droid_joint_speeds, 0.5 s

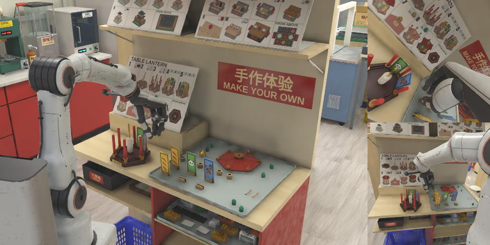R joints 3 -1 113 -51 51 27, 585 -119 158, -12 -23 -97, 90 -44 -1, 15, tips 21 48 177, 34 84 178, 9 85 178, -14 57 94, -30 56 85. Torso joints 453. Base. Camera -814 -572 831, 90 21 -39, 22 -97 0

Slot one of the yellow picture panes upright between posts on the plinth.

[0.34, -0.31, 0.35, 0.21, -0.28, -0.27, 0.89, 0.000, 0.000, 0.000, 0.000, 0.000, 0.000, 0.000, 0.000, 0.000, 0.000, 0.000, 0.000, 0.000, 0.000, 0.000, 0.000, 0.000, 0.000, 0.000]
